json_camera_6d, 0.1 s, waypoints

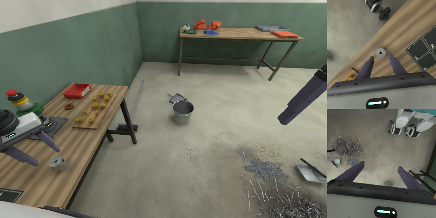R 361 32 281, 0 72 70, -98 -14 15, 128. L -435 170 446, 0 72 69, -65 52 -55, 58. Base. Camera 545, 0 -72 -70
{"right": {"position": [0.361, 0.032, 0.281], "rotation": [-0.206, 0.683, -0.701, -0.979, -0.144, 0.147], "gripper": 0.128}, "left": {"position": [-0.435, 0.170, 0.446], "rotation": [0.757, 0.456, -0.469, -0.654, 0.524, -0.545], "gripper": 0.058}, "base": [0.000, 0.000, 0.000]}

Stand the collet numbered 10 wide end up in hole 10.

{"right": {"position": [0.361, 0.033, 0.281], "rotation": [-0.206, 0.683, -0.701, -0.979, -0.145, 0.147], "gripper": 0.128}, "left": {"position": [-0.428, 0.191, 0.464], "rotation": [0.755, 0.464, -0.463, -0.655, 0.525, -0.543], "gripper": 0.058}, "base": [0.000, 0.000, 0.000]}
